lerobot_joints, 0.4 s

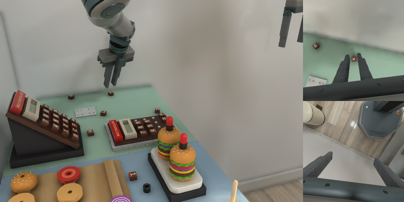R joints 97 -24 144 144 -48 -57 -131, 317 -307 201, 0 0 -100, 0 100 0, 128. L joints 48 46 -79 85 -142 51 57, 678 346 55, 44 2 -90, 5 -100 0, 23. Torso joints 945. Base. Camera -257 807 460, 74 -52 -43, -58 -81 0
{"right_j1.pos": 96.7, "right_j2.pos": -23.5, "right_j3.pos": 144.0, "right_j4.pos": 144.2, "right_j5.pos": -47.6, "right_j6.pos": -57.3, "right_j7.pos": -130.6, "right_grip.pos": 100, "left_j1.pos": 47.7, "left_j2.pos": 45.8, "left_j3.pos": -78.8, "left_j4.pos": 85.2, "left_j5.pos": -141.7, "left_j6.pos": 51.3, "left_j7.pos": 56.8, "left_grip.pos": 18, "t1.pos": 944.9, "forward.pos": 0.0, "left.pos": 0.0, "turn_left.pos": 0.0}

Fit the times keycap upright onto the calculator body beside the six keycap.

{"right_j1.pos": 96.7, "right_j2.pos": -23.5, "right_j3.pos": 144.0, "right_j4.pos": 144.2, "right_j5.pos": -47.6, "right_j6.pos": -57.3, "right_j7.pos": -130.6, "right_grip.pos": 100, "left_j1.pos": 46.4, "left_j2.pos": 43.9, "left_j3.pos": -79.1, "left_j4.pos": 81.3, "left_j5.pos": -142.1, "left_j6.pos": 49.0, "left_j7.pos": 55.5, "left_grip.pos": 22, "t1.pos": 944.9, "forward.pos": -0.1, "left.pos": 0.0, "turn_left.pos": 0.0}
